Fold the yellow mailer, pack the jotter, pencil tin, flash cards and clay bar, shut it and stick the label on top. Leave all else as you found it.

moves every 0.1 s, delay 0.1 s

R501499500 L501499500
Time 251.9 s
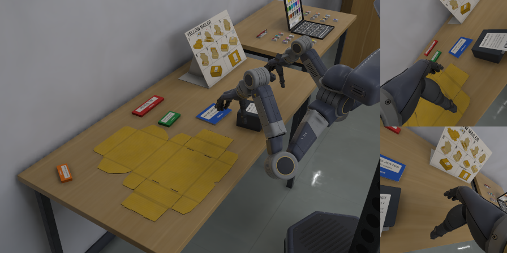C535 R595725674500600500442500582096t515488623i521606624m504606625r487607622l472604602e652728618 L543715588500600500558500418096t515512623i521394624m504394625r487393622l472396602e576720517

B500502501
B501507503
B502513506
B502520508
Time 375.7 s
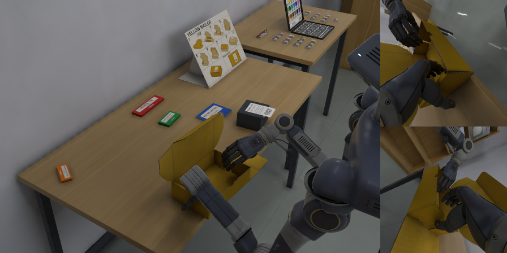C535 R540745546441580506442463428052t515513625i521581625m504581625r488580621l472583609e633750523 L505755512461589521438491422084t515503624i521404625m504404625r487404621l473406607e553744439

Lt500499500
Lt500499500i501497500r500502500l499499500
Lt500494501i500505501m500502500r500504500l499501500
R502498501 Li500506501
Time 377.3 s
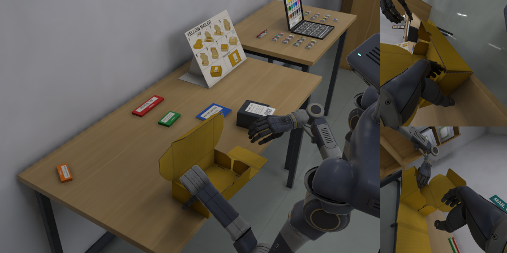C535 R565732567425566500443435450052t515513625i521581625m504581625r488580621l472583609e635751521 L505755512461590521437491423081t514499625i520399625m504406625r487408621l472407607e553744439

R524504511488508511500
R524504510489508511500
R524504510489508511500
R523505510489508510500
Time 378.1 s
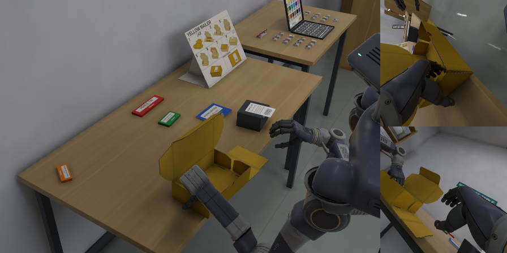C535 R584738575409541502459410486052t515513625i521581625m504581625r488580621l472583609e641750507 L505755512461590521437491423081t514499625i520399625m504406625r487408621l472407607e553744439

R494539493
R489531495500500499500
R484517497
R480505497
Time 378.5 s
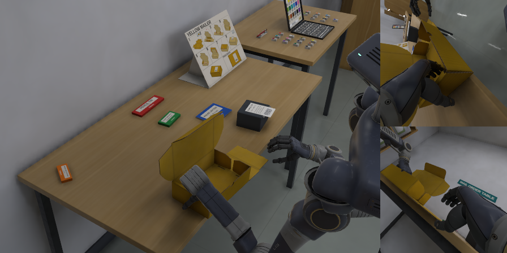C535 R582755573408540503460409488052t515513625i521581625m504581625r488580621l472583609e643749504 L505755512461590521437491423081t514499625i520399625m504406625r487408621l472407607e553744439

R479500498
R481499498
R488499499
hold
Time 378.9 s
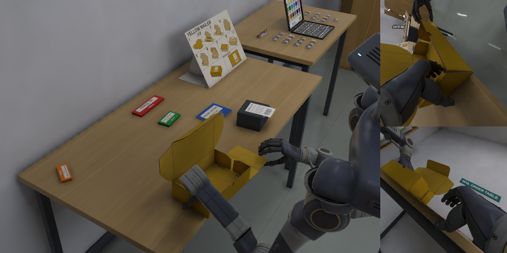C535 R572756571409541502459409487052t515513625i521581625m504581625r488580621l472583609e644749504 L505755512461590521437491423081t514499625i520399625m504406625r487408621l472407607e553744439

hold
hold
R501491500500499500500
R501481499500497500500
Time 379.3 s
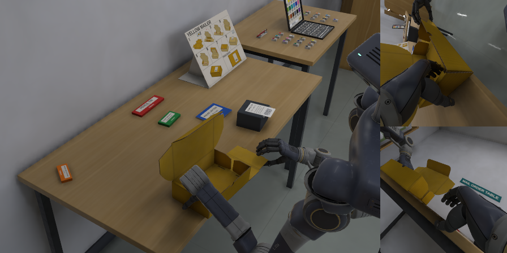C535 R572755571409541502459409487052t515513625i521581625m504581625r488580621l472583609e644749504 L505755512461590521437491423081t514499625i520399625m504406625r487408621l472407607e553744439

R500478499500496500500
R499478499500496500500
R498476497500495499500
R496473494501495498500
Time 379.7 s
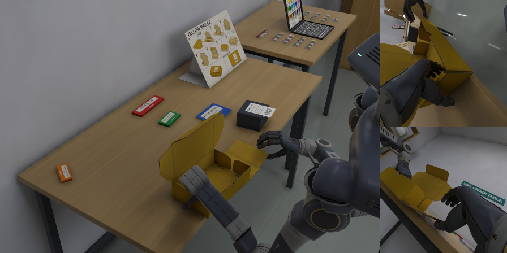C535 R572746571409541497460410485053t515512625i521581625m504581625r488580621l472583609e643750506 L505755512461590521437491423081t514499625i520399625m504406625r487408621l472407607e553744439

R491468490501496497500t501502499
R487463485502497495500
R483464480503500494500
R479468476502504494500t500503500
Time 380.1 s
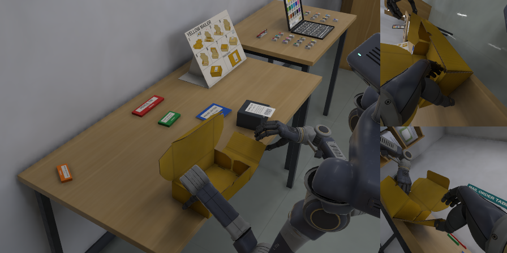C535 R567731565412547493455413480054t515512624i521581625m504581625r488580621l472583609e643750507 L505755512461590521437491423081t514499625i520399625m504406625r487408621l472407607e553744439

R476472473502504494500
R475476471503502494500t500503500
R473483470503501494500
R473489469502501494500t501503500
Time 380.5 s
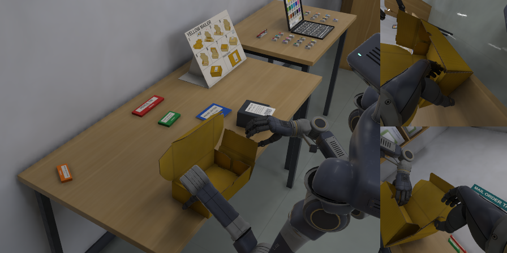C535 R557720553417556499445419479053t515513624i521581625m504581625r488580621l472583609e646749505 L505755512461590521437491423081t514499625i520399625m504406625r487408621l472407607e553744439

R478494474502501495500
R483497480502501496500
R486500484502502496500
R487503486502502495500
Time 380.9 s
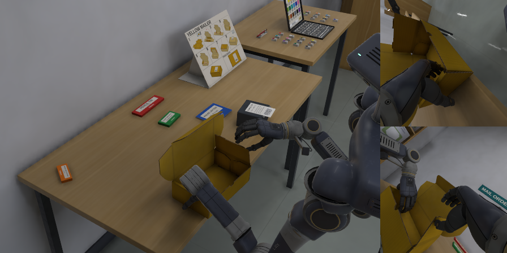C535 R547718542422563503439424478052t515514624i521581625m504581625r488580621l472583609e648749507 L505755512461590521437491423081t514499625i520399625m504406625r487408621l472407607e553744439

R486507485501502494500t501502501
R484511484501504494500
R484516483502506493500
R485521484503507491500
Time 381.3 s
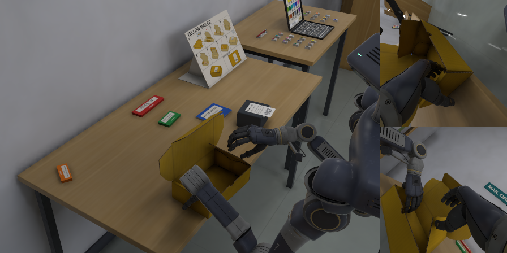C535 R541722536429569508431431479052t514513625i521581625m504581625r488580621l472583609e649750509 L505755512461590521437491423081t514499625i520400625m504406625r487408621l472407607e553744439

R487525488502508491500t503502500
R489527493502509491500
R493528498502511489500t503500500
R496526502501514489500t503499500
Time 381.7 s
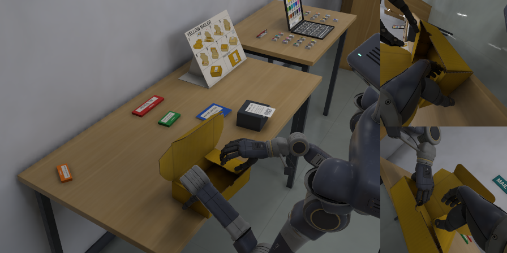C535 R536733532441579520419443486049t515516625i521581625m504581625r488580621l472583609e650750511 L505755512461590521437491423081t514499625i520399625m504406625r487408621l472407607e553744439

R498524505500515489500t502498499
R500521508500514489500t502497499
R501518507500509492500t503493500
R502509503500503498500t503488501
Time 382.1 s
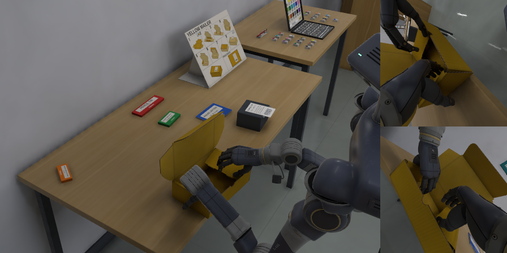C535 R536742534460586530410457503042t514523623i521581625m504581625r488580621l472583609e646750516 L506755512461590521437491423080t514498626i519399625m504406625r487408621l472407607e553744439

R502498498500495504500t503486501
R503487495500488510500t503484501
R505478497499485513500t503485500
R508473501499486513500t502488500
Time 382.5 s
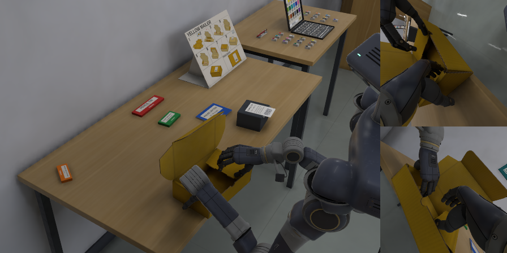C535 R536738532450583525414450494052t516513624i521581625m504581625r488580621l472583609e648750514 L505755512461590521437491423080t514498626i520400625m504406625r487408621l472407607e553744439

R513470509498487513500
R518470516498488513500t500497500
R524474524498490512500t500500501
R529480531497492511500t499503501
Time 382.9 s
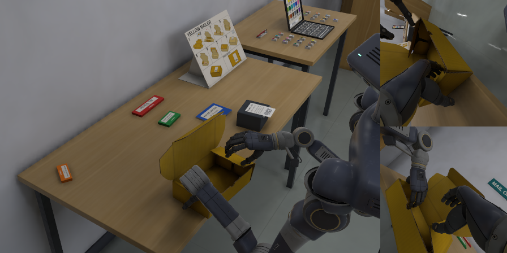C535 R542725537432572511427434480060t517505624i521581625m504581625r488580621l473583609e651749510 L505755512461590521437491423080t514498626i520400625m504406625r487408621l472407607e553744439

R532489535497493510500t499504500
R532494535497495509500t499505500
R525480527498497506500t499505500
R516465517498499503500t499504500
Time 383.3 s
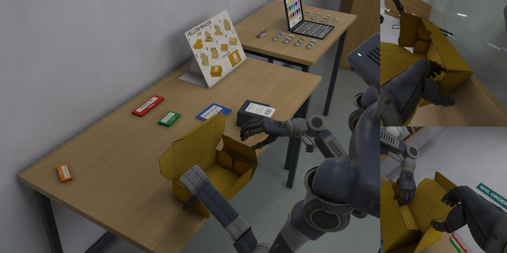C535 R555719551421562502440423478056t516510625i521581625m504581625r488580621l473583609e647750507 L505755512461590521437491423080t514498626i520400625m504406625r487408621l472407607e553744439

R507475508
R502492502
R500499500500500500500
R500500500
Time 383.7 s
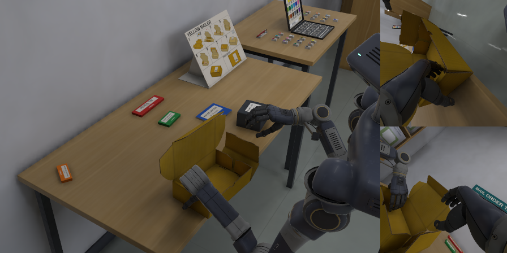C535 R558710554420560501441422478053t515513625i521581625m504581625r488580621l473583609e640751514 L505755512461590521437491423080t514498626i520400625m504406625r487408621l472407607e553744439

R501502502501499500500t500496500i500504500m500504500r500505500l500505500
R504511514506494498500t500495500i500505500m500505500r500506500l501503501
R508521527510489497500m500505500
R511525533512487497500l500501500
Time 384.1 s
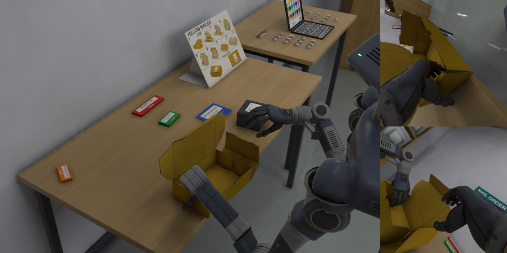C535 R559714558421562500441425469060t515509625i521585625m504585625r488585621l473587609e638751516 L505755512461590521437491423080t514498626i520400625m504406625r487408621l472407607e553744439

R511525532513486496500l499502500
R510525532513486496500
R507525531512488496500
R493524526507493497500
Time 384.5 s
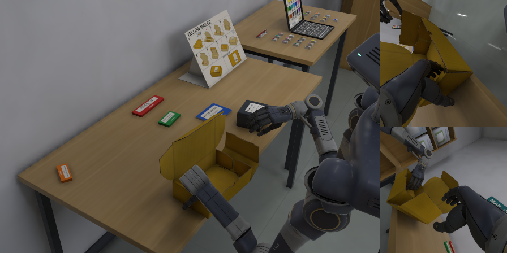C535 R563725573424565496447436444063t515508625i521585625m504586625r488586621l472589609e630749531 L505755512461590521437491423080t514498626i520400625m504406625r487408621l472407607e553744439

R477523519
R472520510l500501500
R475515504
R485508500501500500500l501500500
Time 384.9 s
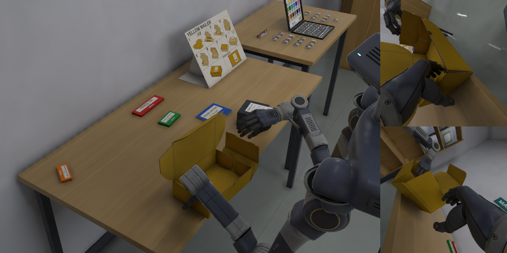C535 R554735580426567495449439440063t515508625i521585625m504586625r488586621l472589609e626747537 L505755512461590521437491423080t514498626i520400625m504406625r487408621l472407607e553744439

hold
R500500500
hold
R499500499
R493498491500501500500
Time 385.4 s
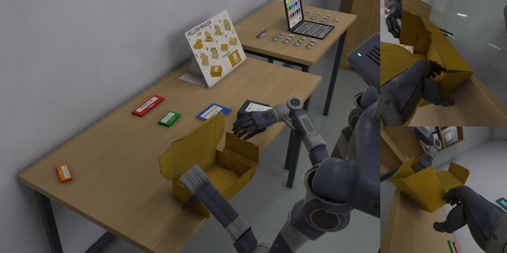C535 R551736580426567495449439439063t515508625i521585625m504586625r488586621l473589609e625747537 L505755512461590521437491423080t514498626i520400625m504406625r487408621l472407607e553744439

R486495483
R483494479501501501500
R483494479i500501500
R483496479500501502500
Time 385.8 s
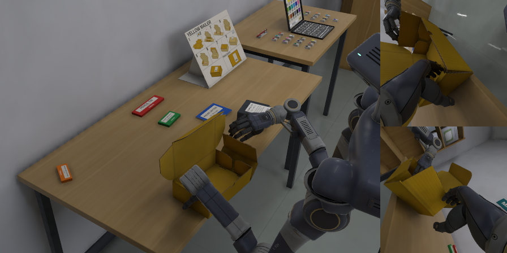C535 R546734574426567497448440439063t515508625i521585625m504586625r488586621l473589609e626748534 L505755512461590521437491423080t514498626i520400625m504406625r487408621l472407607e553744439

R482498479501502502500
R482501479
R482503479501501502500
R484508481501502502500i499501500
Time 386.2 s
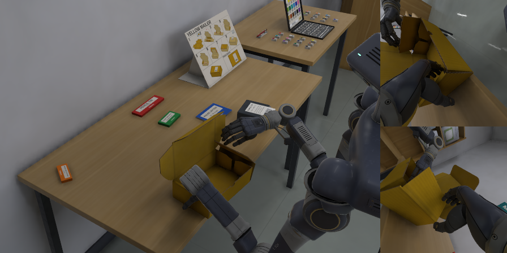C535 R539733565424565499448439440063t515508625i521585625m504586625r488586621l473589609e628749529 L505755512461590521437491423080t514498626i520400625m504406625r487408621l472407607e553744439

R486513483502502501500
R489516486507502498500i500501500
R492517490512502494500
R496511495509501495500
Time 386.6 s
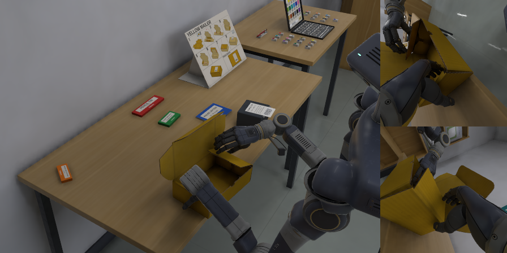C535 R532739557424565505447442438064t515507625i520587625m504586625r488586621l473589609e631750524 L505755512461590521437491423080t514498626i520400625m504406625r487408621l472407607e553744439

hold
R501501500
R501501500500500500500i500498500
Ri500495500m500496500r500496500l500498500
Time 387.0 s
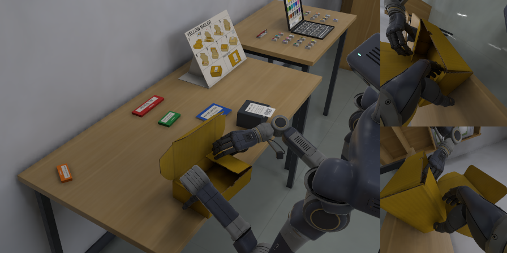C535 R531741556427567511444450434064t515507624i521588625m504586625r488586621l473589609e632750524 L505755512461590521437491423080t514498626i520400625m504406625r487408621l472407607e553744439

R499503499503501499500t500499500i500488500m500488500r500488500l500490500
R499506498507501497500i500488500m500488500r500488500l499490500
R499507498508501495500i501488500m500488500r500488500l499491499
R499506499508501495500t501502500i501500500m501500500r500497500
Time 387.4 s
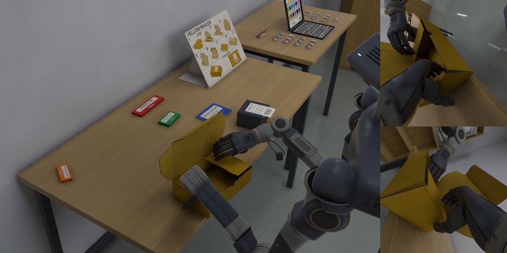C535 R531743556429568515442455432057t515506624i520580625m504576625r488576622l473580610e632750523 L505755512461590521437491423080t514498626i520400625m504406625r487408621l472407607e553744439

R500505500508500495500t501510500i500501500m500502500
R500506500507500494500t501512500i500499500m500500499r500501500l500499500
R500506500507500494500t501509500i500496500r500498500l500498500
R499506500507500495500i500493500m500497500r500497500l500496500
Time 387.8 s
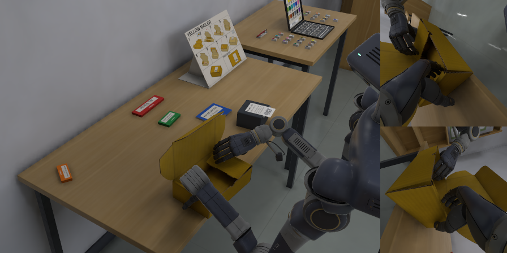C535 R531745556434571524438468428051t514511624i521579625m504575625r488573622l472575609e632750523 L505755512461590521437491423080t514498626i520400625m504406625r487408621l472407607e553744439

R499506499507500495500t501506499i500492499m500497500r500496500l500496500
R500506500507500495500i500492499m500497500r500497500l500496500
R500506500507500495500t502508499i500493499m500497500r500497500l500497500
R500506501507500494500t503508500i500492499m500497500r500497500
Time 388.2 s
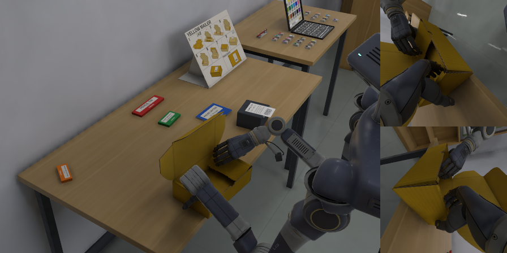C535 R532747557440573532437481425043t514515624i521575625m504570625r488569622l472571609e631750524 L505755512461590521437491423080t514498626i520400625m504406625r487408621l472407607e553744439

R500506501507500494500t503510500i500492499m500497500l500498500
R500505501507500495500t502511499i500492499m500496499r500497500l500497500
R501505500507500496500t502512499i500491499m500496500r500497500l501496500
R501505500506500496500t502512498i500491498m500496499r500497500
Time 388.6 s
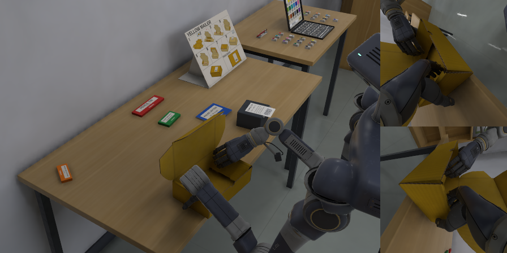C535 R532749557446574541435494424034t515519624i521570625m504567625r488566622l472568609e630750525 L505755512461590521437491423080t514498626i520400625m504406625r487408621l472407607e553744439

R500505501505500496500t503513498i500491499m500496500r500497500l500497500
R500504501505500496500t503514497i500491498m500496499r500497500l500497500
R500504500505500497500t503515497i500491498m500496499r500497500l500497500
R500504500505500497500t503515497i500490498m500496500r500497500l500497500
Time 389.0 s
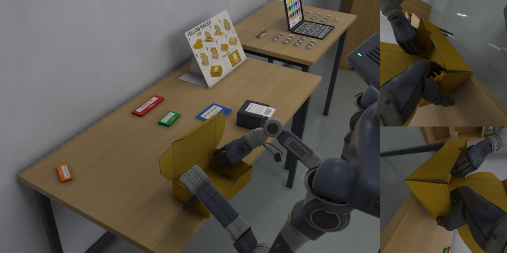C535 R533751558450572548435505424023t514525623i521565625m504561624r488562622l472563609e629750525 L505755512461590521437491423080t514498626i520400625m504406625r487408621l472407607e553744439

Rt504515497m500496500
Rr500497500l500498500
Rt503510498i499494499m500499500l500498500
Rt503506499i499496499
Rt503508499i500495499
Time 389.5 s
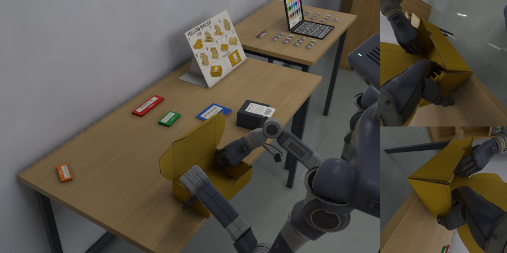C535 R533751559452571551435510425019t514526624i521562625m504558624r488557622l472559609e629750525 L505755512461590521437491423080t514498626i520400625m504406625r487408621l472407607e553744439

R500502501498499501500t504520494i500489496m500496498
R501502502496499503500t505524493i500487496m500495498
R502503502495500503500t505527491i499485495m501493498r500498500l500498500
R502503502496500503500i499484494m501492497
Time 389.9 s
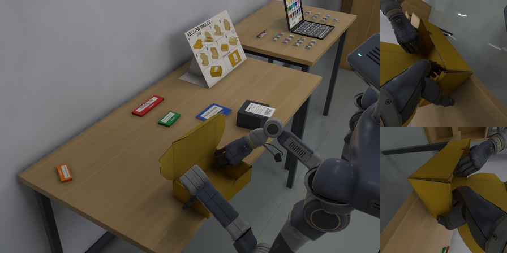C535 R533751559449572548435505424017t514528624i521562625m504558624r488557622l472558609e630750525 L505755512461590521437491423080t514498626i520400625m504406625r487408621l472407607e553744439

R502502503496500504500t505527491i499482494m501490497r500497500l500497500
R502502503495501504500t506528490i499481494m500489496
R502502503495501503500t506528490i499480493m500488495r500496498
R502501504495500503500t507529489m501487494r500495498
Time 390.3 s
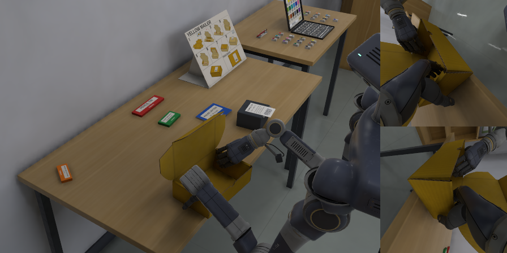C535 R533751559446572544435498424016t513529623i520562626m504559626r488556622l472556609e631750524 L505755512461590521437491423080t514498626i520399625m504406625r487408621l472407607e553744439

R503501505495500504500t508530488i500480492
R503501505496501504500
R502501503497501502500t508530487m500487493r501493497
Rt508532487i499481492m500484493r501492497l500497500
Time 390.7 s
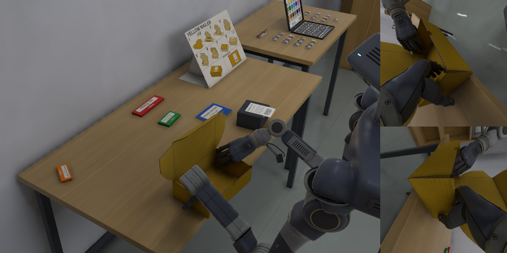C535 R534751560442571540436490424009t514533623i521557625m505556625r487556622l472556609e632750523 L505755512461590521437491423080t514498626i520399625m504406625r487408621l472407607e553744439

Rt508532486m500485493l501498499
Rt508532486i498486494r501492497l502496499
R501502501500501500500t508532485m500487493
R501502501505501501500l501497499
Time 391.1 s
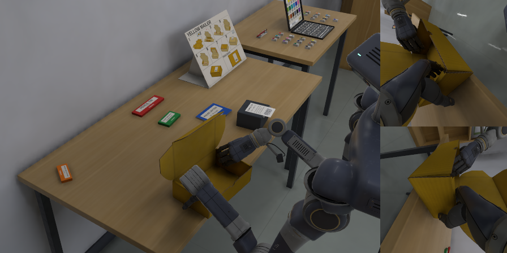C535 R534751560442571540436491424003t514534623i521552624m505553624r487554622l472556609e632750523 L505755512461590521437491423080t514498626i520399625m504406625r487408621l472407607e553744439

R501503502510501503500i500487494l501496499
R501504502511501503500
R502505503511501503500m497486492r502492496
R502508503507501503500
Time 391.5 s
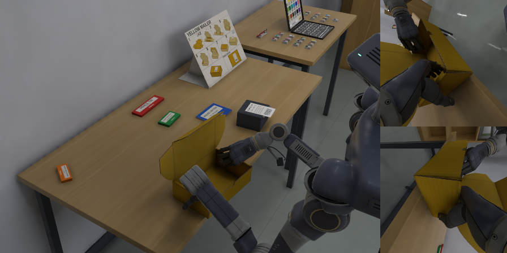C535 R534751560440563549436500423003t515534623i520552624m508553624r487553621l472553609e635751521 L505755512461590521437491423080t514498626i520399625m504406625r487408621l472407607e553744439

R502510503503501502500
R501510504
R501510504t505533484i501484493m500490496r500496498
hold
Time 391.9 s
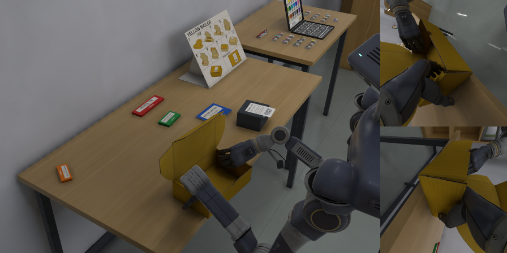C535 R534751560439560552436502423003t514535623i519553624m505553624r488553621l472553609e638751519 L505755512461590521437491423080t514498626i520399625m504406625r487408621l472407607e553744439

hold
hold
hold
R500510504t506529487i503485493m500491495r500496498
